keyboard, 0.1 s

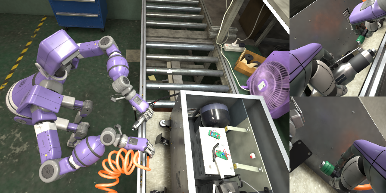R 66 835 226, 55 78 -29, 82 -58 -1, 12, tips 16 31 124, 20 58 125, 4 58 125, -12 56 122. L 37 819 413, 28 95 -13, -74 30 60, 34, tips 16 -22 124, 20 -72 125, 4 -71 125, -13 -72 122. Camera 1689, 4 83 56, 100 -5 0

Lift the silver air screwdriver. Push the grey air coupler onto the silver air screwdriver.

R> a4 r3 w5 i1 l1 x12 L> d1 f1 w2 q4 x15
